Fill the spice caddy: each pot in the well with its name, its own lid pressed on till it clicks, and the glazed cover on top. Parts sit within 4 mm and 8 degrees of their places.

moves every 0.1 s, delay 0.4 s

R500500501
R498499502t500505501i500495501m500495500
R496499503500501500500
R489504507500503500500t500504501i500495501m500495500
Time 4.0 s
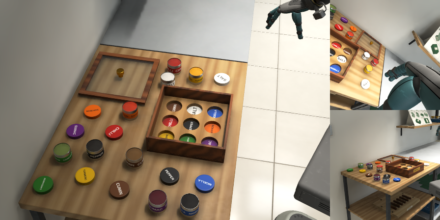C546 R585690513500600500417500555081t513490603i518589604m503590605e648651435

R480514511500505500500t500506500i500495500m500495500
R470526517500507500500m500495500
R462536521500508500500t500513501i500493501
R458542524500509500500t500501500i500499500
R456545526500510500500
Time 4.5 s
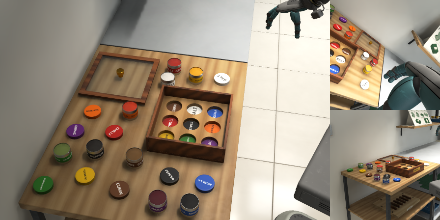C546 R583690514500600500418500557077t513494604i518584605m503585605e648651435

R455545526500510500500
R454545526500510501500
R454546525501510501500i500501500
R455546526501511501500
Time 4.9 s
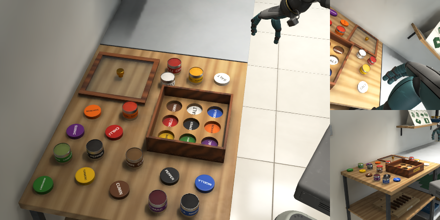C546 R572701521500600500423501564064t513502605i518578606m503580605e642650443

R455546526501511501500
R454546526501511501500
R454546526501510500500
R455546525501510500500
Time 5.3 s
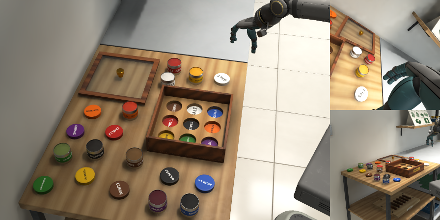C546 R558716529501600499431501572068t513499605i518580606m503580605e631651455

R455546526501510500500
R456546525501510501500
R460544523501510501500
R466539520501508500500
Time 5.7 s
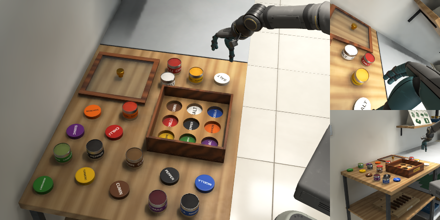C546 R543730537500600499440501580069t513499605i518580606m503580605e618656467

R475532515501506500500
R484525510
R492517505
hold
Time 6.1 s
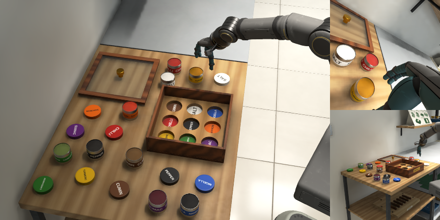C546 R531743544500600499448501585069t513499605i518580606m503580605e603668475

hold
hold
R501501501
R501510500t500505500i500496500m500495500
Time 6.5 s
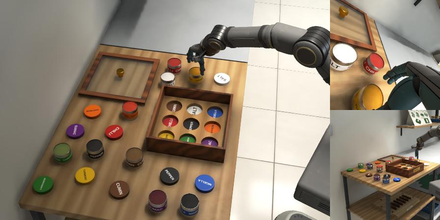C546 R524753548500600500452500588069t513499605i518580606m503580605e595678478

R501520500
R501521500i500496500m500495500
R501516500t500504500i500496500m500495500
Rt500504500i500496500m500495500
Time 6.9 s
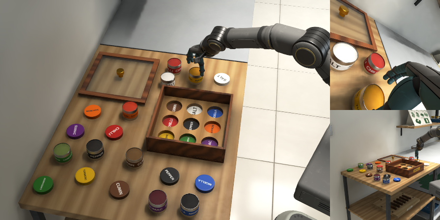C546 R524753548500600500452500588068t513499605i518580606m503580605e595678478

Rt500504500i500496500m500495500
Rt500504500i500496500m500495500
Rt500504500i500496500m500495500
Rt500504500i500496500m500495500
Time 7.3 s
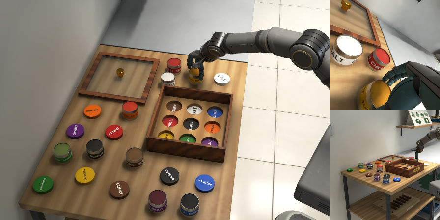C546 R525759548500600500452500588057t513504605i518575606m504574605e593681478

Rt500499500i500495500m500500499
Rm500501500
Rt500505500i500498500m500498500
Rt501515499i500494500m500495500
